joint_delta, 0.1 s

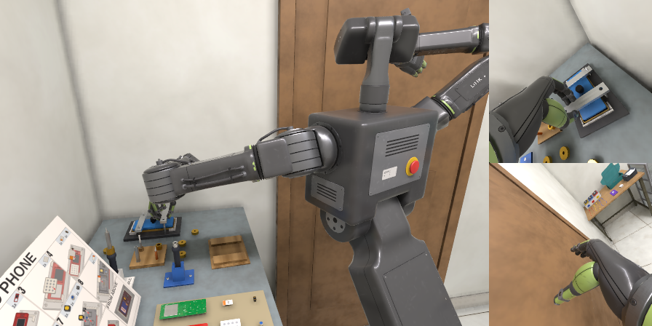R joints 34 144 30 141 -81 115 15, 216 -383 585, 82 -55 -14, -57 -80 -20, 96, tips 15 -12 123, 21 106 124, 4 106 125, -13 107 122, -28 104 102. L joints 66 58 -80 92 39 -89 105, 518 428 73, 1 2 -100, -38 -92 -3, 16, tips 15 -31 124, 23 -63 125, 6 -63 125, -10 -43 55, -22 -42 51. Torso joints 432. Base. Camera -447 625 578, 83 -46 -32, -49 -87 -2

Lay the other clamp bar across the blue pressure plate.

L500492498492498495501485t502477491i499511496m499512495r500500500l500500500 B500500500
